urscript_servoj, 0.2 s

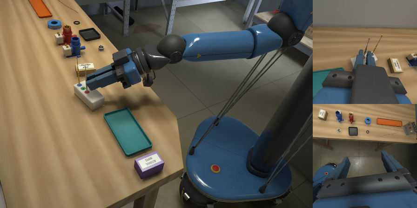R joints -22 31 92 9 -93 137, 639 50 248, 41 34 -85, 87 -42 25, 94. L joints 36 -1 88 0 -22 0, 521 537 70, 73 53 -42, 59 -81 0, 13. Torso joints 768. Camera 217 988 514, 19 -71 -68, -92 -38 13
servoj([-0.3864, 0.5488, 1.6116, 0.1596, -1.6205, 2.3945]) # right
rq_move(0) # right
servoj([0.6299, -0.0247, 1.5442, 0.0024, -0.3860, -0.0033]) # left
rq_move(221) # left
set_torso([0.768])

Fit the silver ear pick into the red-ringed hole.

servoj([-0.3862, 0.5484, 1.6125, 0.1598, -1.6210, 2.3944]) # right
servoj([0.6297, -0.0248, 1.5461, 0.0025, -0.3884, -0.0033]) # left
rq_move(204) # left
